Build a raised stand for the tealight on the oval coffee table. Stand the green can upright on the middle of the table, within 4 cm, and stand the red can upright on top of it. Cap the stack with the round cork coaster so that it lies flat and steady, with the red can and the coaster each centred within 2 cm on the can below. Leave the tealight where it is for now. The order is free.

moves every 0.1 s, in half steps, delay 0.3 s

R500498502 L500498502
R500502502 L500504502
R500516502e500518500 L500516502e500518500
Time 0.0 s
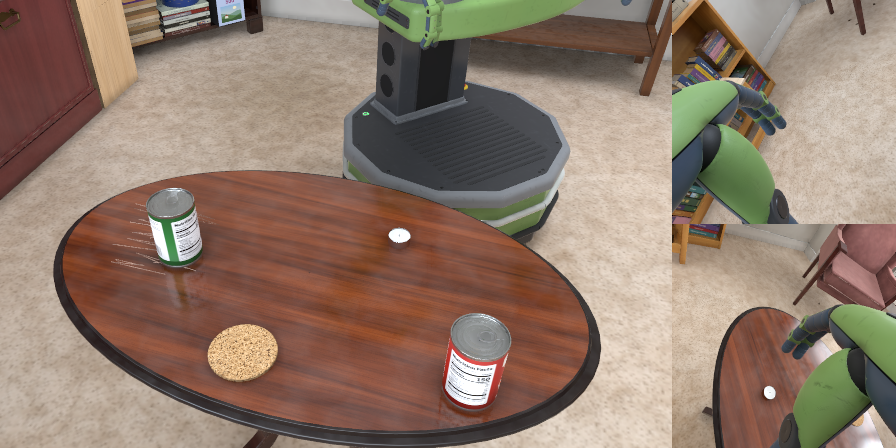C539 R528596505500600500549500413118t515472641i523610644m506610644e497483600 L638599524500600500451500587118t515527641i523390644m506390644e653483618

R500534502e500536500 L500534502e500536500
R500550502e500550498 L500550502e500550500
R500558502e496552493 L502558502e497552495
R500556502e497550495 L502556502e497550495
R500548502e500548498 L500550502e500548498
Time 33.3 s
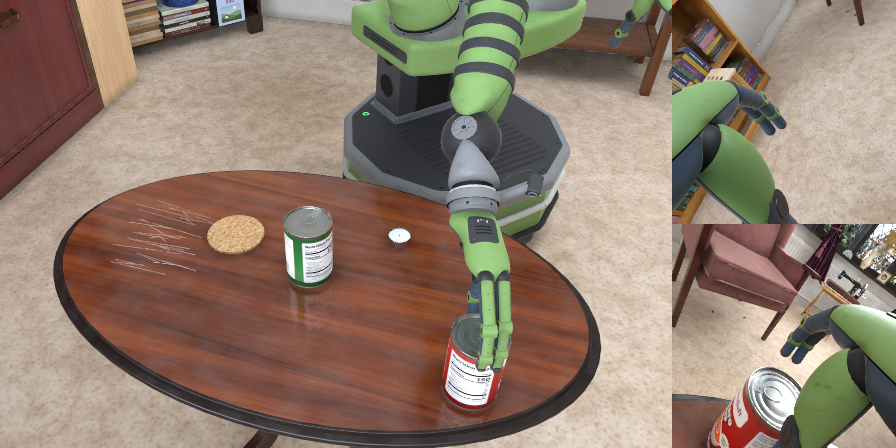C539 R547653388498594466497466406103t516484643i523602644m506601643e563558509 L639619524500600500451500587118t515527641i523390644m506390644e653503618

Rt500499500i500495500m500495500
Rt500499500i500495500m500495500
Rt500505498i500495500m500495500
Ri500495500m501495500
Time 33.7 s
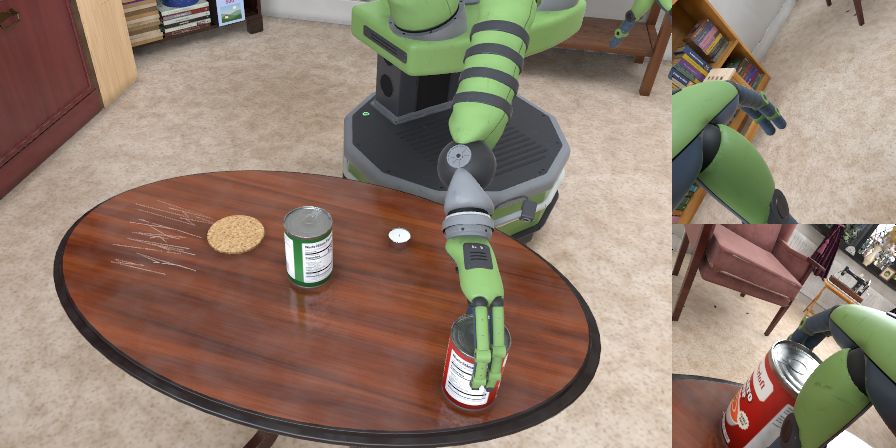C539 R547660388498594466497466406095t515486645i523597644m506596643e566564508 L639619524500600500451500587118t515527641i523390644m506390644e653503618

Ri500495500m501495500
Ri500495500m500495500
Rt500505499i500495500m499500500
Rt500506503m500498500
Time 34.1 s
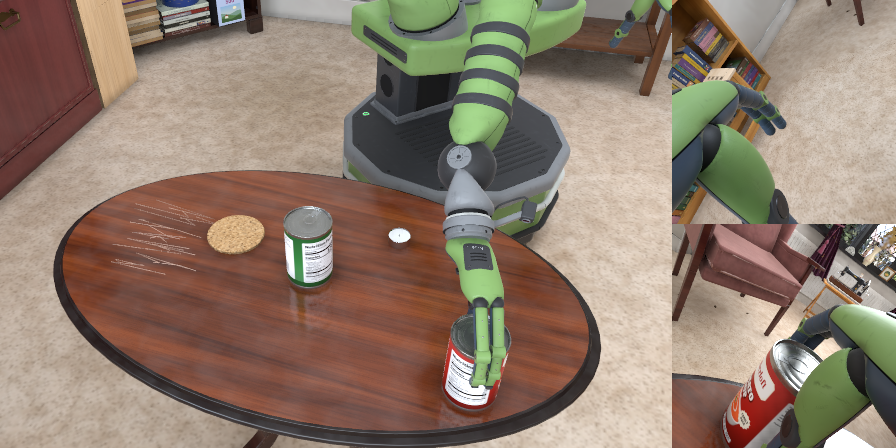C539 R547660388498594466497466406088t515487645i523590644m506589643e566564508 L639619524500600500451500587118t515527641i523390644m506390644e653503618

Rt500521506i499487499m500492499
Rt501535507i499477497m500487498
Rt501539505i499474496m500485497
Ri498474496m500485497
Rm500484497
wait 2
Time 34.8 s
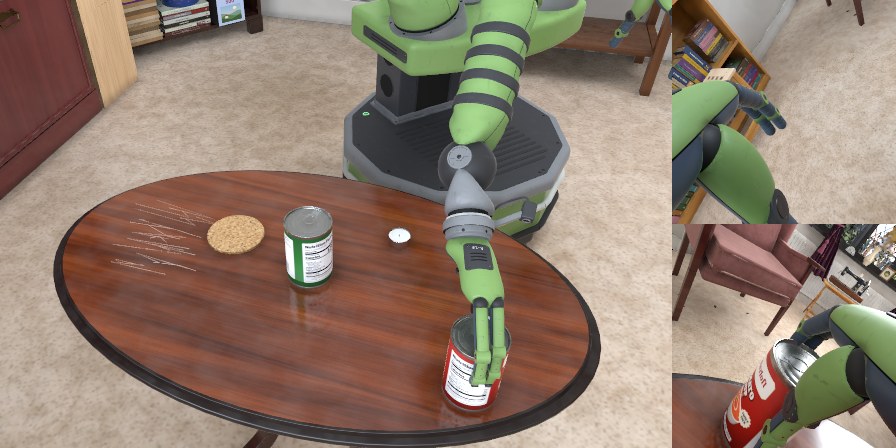C539 R547660388498594466497466406079t514494646i523587644m506588644e566564508 L639619524500600500451500587118t515527641i523390644m506390644e653503618

hold
hold
hold
R498496500
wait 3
R499472504500502500500t502534504
R492448510500506500500
R472426531498508500500
R450424554498512500500
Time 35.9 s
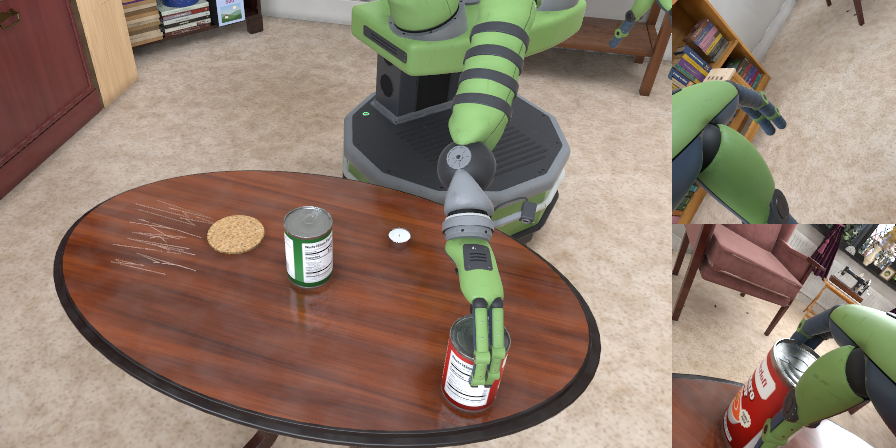C539 R546660388498594467496467406079t514494646i523587644m506588644e565563508 L639619524500600500451500587118t515527641i523390644m506390644e653503618

R430432573500512500500e508426537
R423440580500512500500e500428537
R418446585500512500500e494432536
R418446585500512500500e492434537
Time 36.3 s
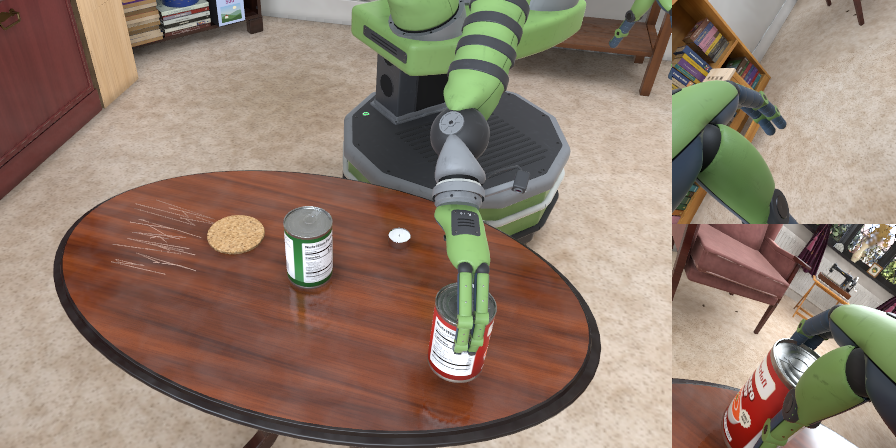C539 R539647396496594466490466407078t514495646i523587644m506588644e568551514 L639619524500600500451500587118t515527641i523390644m506390644e653503618

R418446585500514500500e486436538
R418446585500514500500
R418448585500512500500
R418448585500512500500
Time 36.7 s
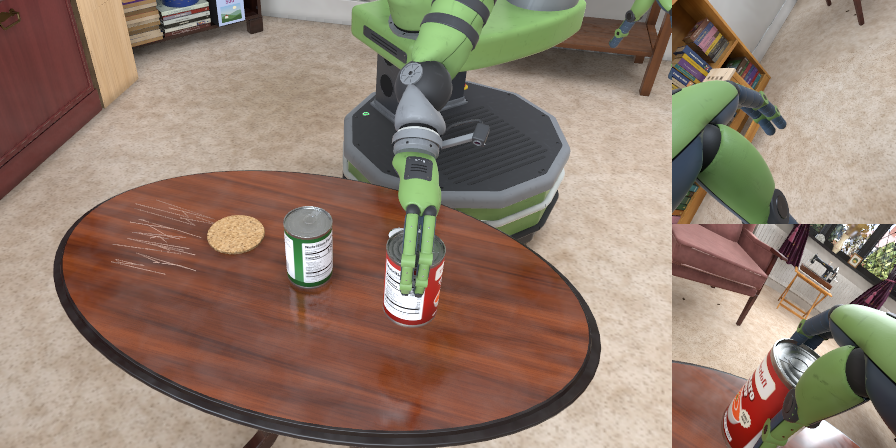C539 R525639409494594466484466407078t514495646i523587644m506588644e567542519 L639619524500600500451500587118t515527641i523390644m506390644e653503618

R418448585502512500500e466440540
R418448585502512500500t502532503e460440544
R416450584500512500500e457444544
R421460581500512500500e463454539
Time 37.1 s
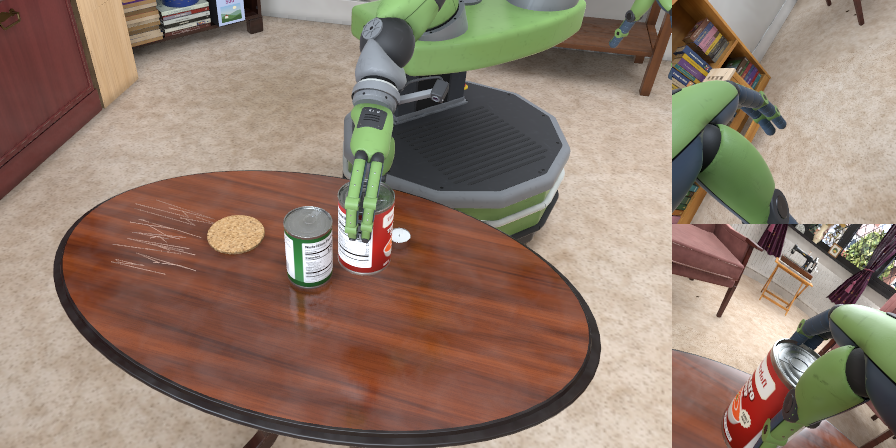C539 R510630425491594466476465409078t514495646i523587644m506588644e564531526 L639619524500600500451500587118t515527641i523390644m506390644e653503618

R438490565500512500500e483482514
R460518544500512500500e506512489
R480526523e514522481
Re508514488
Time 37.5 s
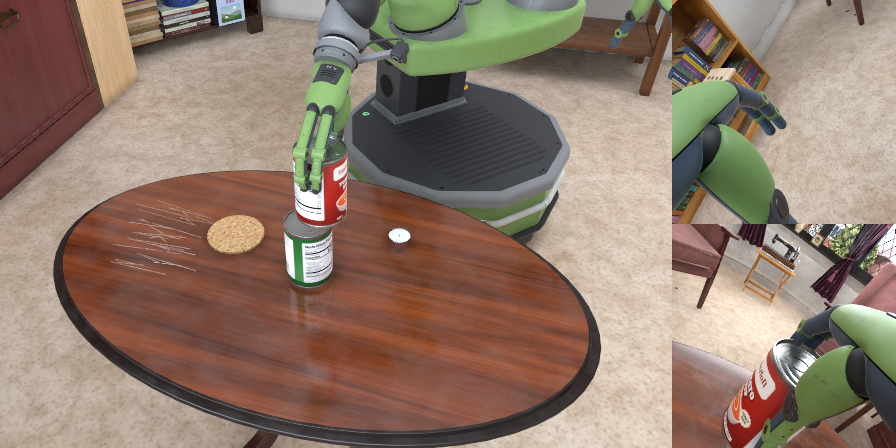C539 R493623441489594467469465412079t514494645i523587644m506588644e557520535 L638618524500600500451500587118t515527641i523390644m506390644e653503618

Rt502532504
hold
hold
hold
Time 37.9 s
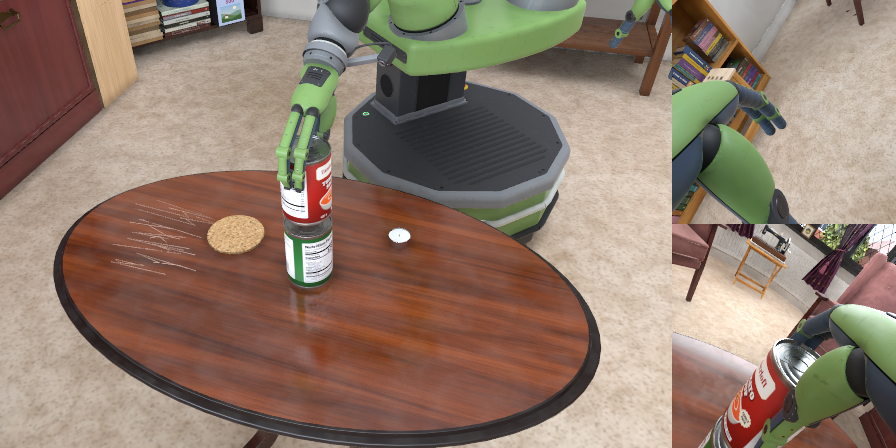C539 R491627444488594468466466413079t515494646i523587644m506588644e558522532 L638619524500600500451500587118t515527641i523390644m506390644e653503618

hold
R504496501
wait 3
R500506502
R498518502
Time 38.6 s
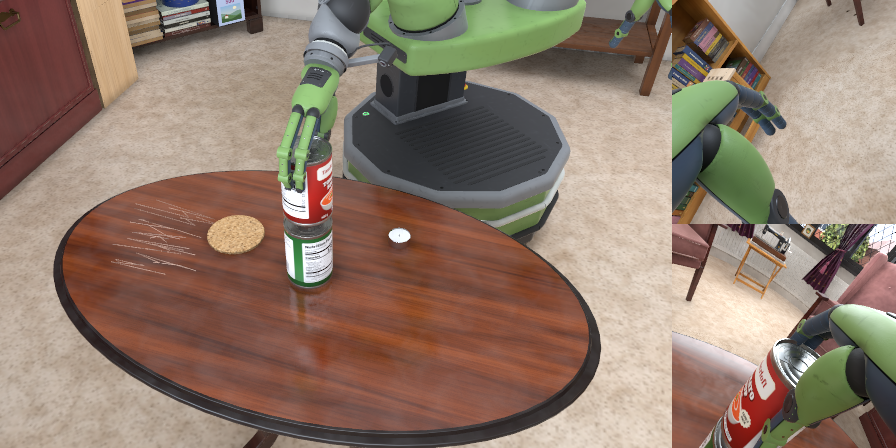C539 R491627444488594468466466413079t515494646i523587644m506588644e559523532 L639619524500600500451500587118t515527641i523390644m506390644e653503618

R498526502
R499522504e504520481
R499514504t502530504i498474496m500485498e502512489
Re499506496
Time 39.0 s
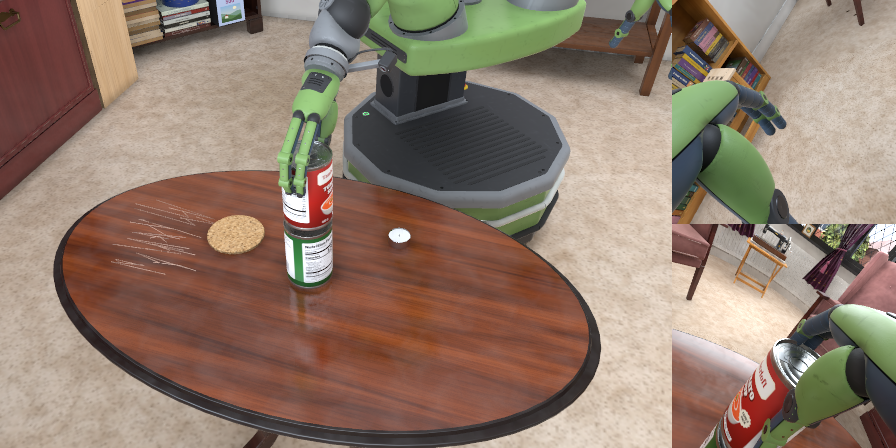C539 R491631444488594468466466413079t515494646i523587644m506588644e560526530 L639619524500600500451500587118t515527641i523390644m506390644e653503618

hold
hold
hold
Rt501514502i499486499m500492499
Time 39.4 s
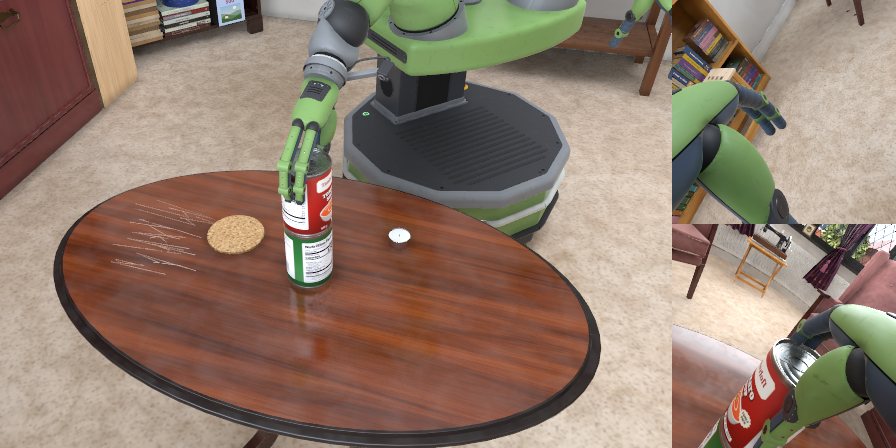C539 R491633444488594468466466412078t515495646i523587644m506588644e560527528 L639619524500600500451500587118t515527641i523390644m506390644e653503618

R500498502t500499500i500500501m500499500
Rt500499501i500501500m500501500
Rt500500499i500501500m500502500
Rt500499499i500502500m500502500
Rt500497498i500502500m500503500
Rt500489499i500512500m500511500
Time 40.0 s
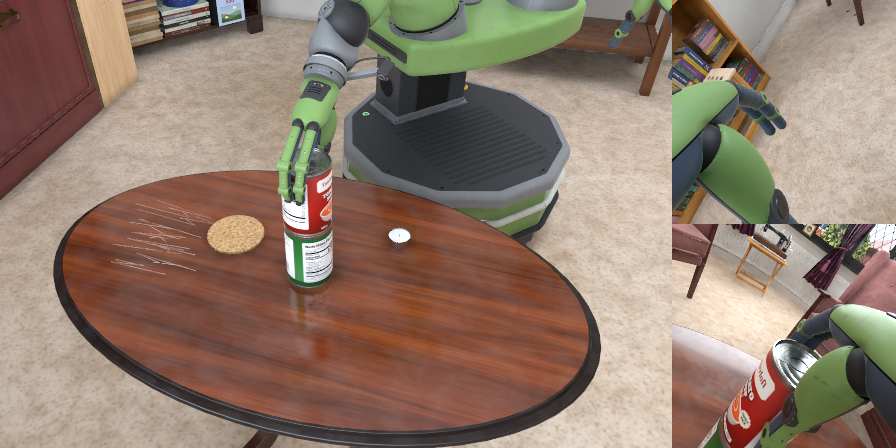C539 R491633444488594468466466412082t515493647i523589644m506589644e560527528 L639619524500600500451500587118t515527641i523390644m506390644e653503618

Rt501480495i499520499m500516500
Ri500521499m500517500
Rt500490496i500510499m500510499
Ri500501500
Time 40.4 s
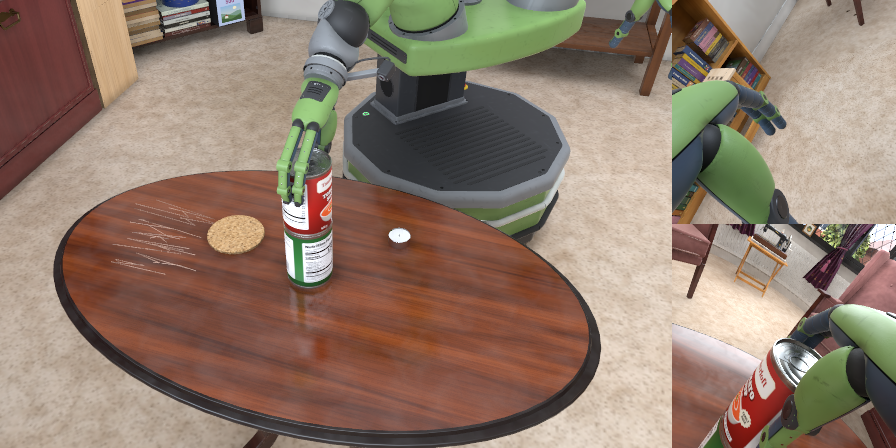C539 R491633444488594468466466413096t515486645i523597644m506597644e560527528 L639619524500600500451500587118t515527641i523390644m506390644e653503618

Rt500501500
R500484502
R500462502
R498434502e477450544
